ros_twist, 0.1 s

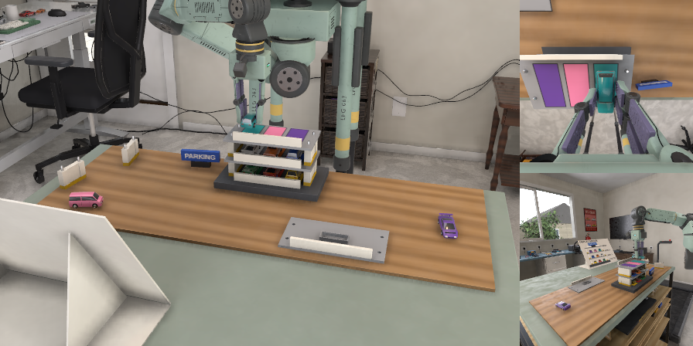R 530 -21 177, 0 0 -100, 0 -100 0, 29. Base. Camera 1725 356 646, -86 -26 -45, -28 96 -1

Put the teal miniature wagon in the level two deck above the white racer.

twist: {linear: {x: 0.000, y: 0.000, z: -0.050}, angular: {x: 0.00, y: 0.00, z: 0.04}}
gripper: {position: 0.019}
cmd_vel: {linear: {x: 0.000, y: 0.000}, angular: {z: 0.00}}
